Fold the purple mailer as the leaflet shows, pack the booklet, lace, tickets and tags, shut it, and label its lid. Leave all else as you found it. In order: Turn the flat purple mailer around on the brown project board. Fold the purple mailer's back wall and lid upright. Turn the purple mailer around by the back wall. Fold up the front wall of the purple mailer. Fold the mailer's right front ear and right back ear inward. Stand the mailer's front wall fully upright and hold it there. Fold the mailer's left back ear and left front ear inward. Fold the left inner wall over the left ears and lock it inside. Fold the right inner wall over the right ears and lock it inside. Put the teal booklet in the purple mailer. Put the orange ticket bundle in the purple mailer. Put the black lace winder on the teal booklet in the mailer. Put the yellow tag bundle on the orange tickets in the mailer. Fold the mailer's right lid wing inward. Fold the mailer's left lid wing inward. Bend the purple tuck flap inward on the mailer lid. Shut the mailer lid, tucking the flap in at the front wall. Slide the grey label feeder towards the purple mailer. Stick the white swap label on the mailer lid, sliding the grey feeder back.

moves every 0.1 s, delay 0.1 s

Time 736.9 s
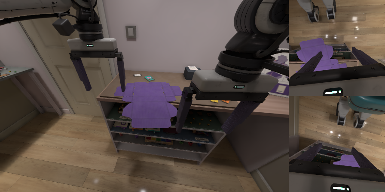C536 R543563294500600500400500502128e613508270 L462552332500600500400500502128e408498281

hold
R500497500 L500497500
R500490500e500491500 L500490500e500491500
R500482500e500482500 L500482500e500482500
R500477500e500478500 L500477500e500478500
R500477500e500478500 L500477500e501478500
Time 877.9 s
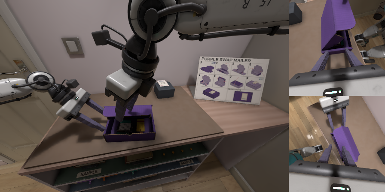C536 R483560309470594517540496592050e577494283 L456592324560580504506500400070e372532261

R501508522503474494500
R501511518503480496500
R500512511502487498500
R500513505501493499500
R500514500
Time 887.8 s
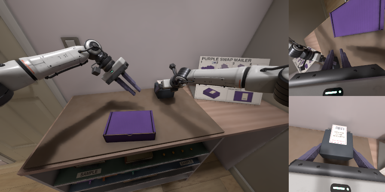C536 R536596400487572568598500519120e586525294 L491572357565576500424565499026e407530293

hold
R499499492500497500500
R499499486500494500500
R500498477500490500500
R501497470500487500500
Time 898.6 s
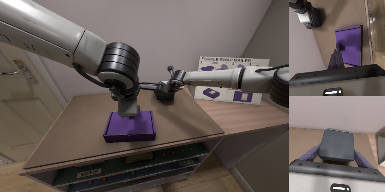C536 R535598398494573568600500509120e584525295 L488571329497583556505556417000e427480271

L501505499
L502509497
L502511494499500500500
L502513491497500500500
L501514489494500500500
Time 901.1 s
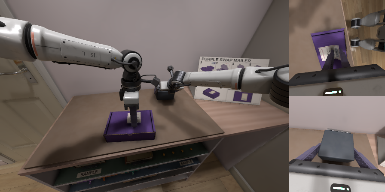C536 R535598398494572569600500509128e584526295 L489590321501599489506489401023e426503291

R500498498 L500503499497500500500
R500496497 L500502497500500500511
R501493494 L500502495
R501490490 L500502496500500501511
R501486485 L500502493
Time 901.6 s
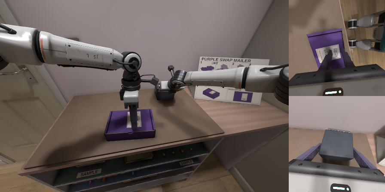C536 R536596396494572569600500509128e585524295 L489590320502599485506484401047e426506293

R502483482 L500502494500500500508
R501482478 L500502493
R502482474 L500501495500500500504
R503483469e517481484 L500499495501500501500
R504483464e518481482 L500498497503500500500
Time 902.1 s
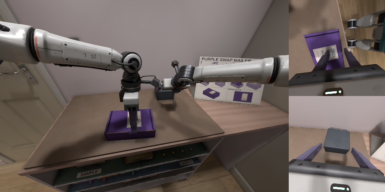C536 R537586384494572570600500509128e593517289 L490590317501599486506486401062e425505292

R504483461e521484480 L501496503505500497500
R503484461e520486480 L502495508506500494500
R503485463e517487481 L503497513506499491500
R503486466e515489482 L504500516505499489500
R502489474e510492487 L503504515504499490500
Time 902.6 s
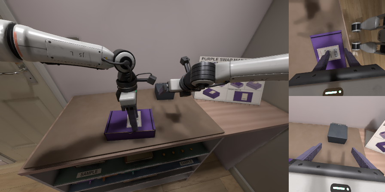C536 R539577363493571570600500509128e604508279 L491588321511599496506495400062e420503290

R501494484e506495492 L503506510503500492500
R500498493 L502507505503500496500
R500500498 L500506502504500499500
R500500500 L500504501505500500500
L500503500505500500500e500492495
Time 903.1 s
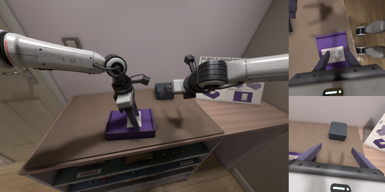C536 R539575357494572569600500509128e607506275 L492591325521598503506502400061e414506289

L500499500504500500500
L499493499503500500500
L493483497501500500500
L487477495499500500500
L490485496498500500500
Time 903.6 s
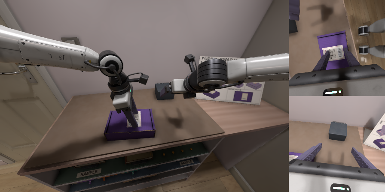C536 R539574357494572569600500509128e607505275 L489586324521597508506507400062e412502285

hold
L500500500
hold
L497498498500500500506
L481489492
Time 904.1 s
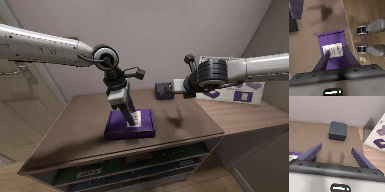C536 R539574357494572569600500509128e607505275 L488583323521598507506506400062e409501284

L463478484499500500512
L452473479
L448474477500500500510e456501461
L450476477
L454478479499500501500
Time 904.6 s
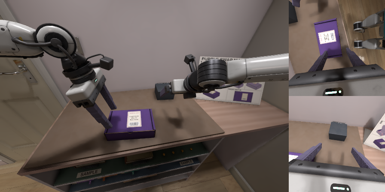C536 R539575357494572569600500509128e607506275 L466572313521597507506506400080e391501269

L465484485
L478490490
L489495495
hold
hold
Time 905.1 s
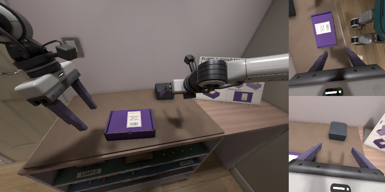C536 R539575357494572569600500509128e607506275 L452565307521598507506505400080e379506257

hold
hold
hold
hold
hold
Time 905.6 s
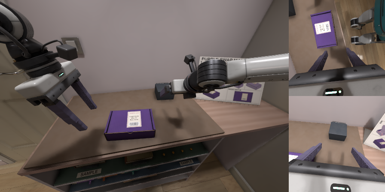C536 R539575357494572569600500509128e607506275 L452565307521598506506505400080e379506257

hold
hold
hold
hold
hold
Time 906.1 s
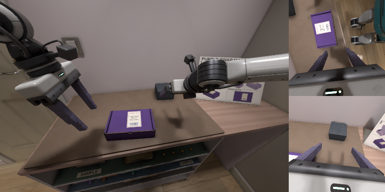C536 R539575357494572569600500509128e607506275 L452565307521598506506505400080e379506257

done
